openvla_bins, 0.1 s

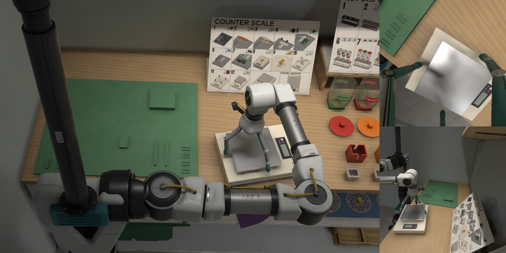R 196 82 1571, -5 59 80, 98 -14 16, 175, tips 0 -69 200, 95 54 194, -95 55 194. Base. Camera 2161, 5 -59 -81

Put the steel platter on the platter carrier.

128 126 125 128 128 128 255 128 128 128 128 128 128 128 128 128 128 128 128
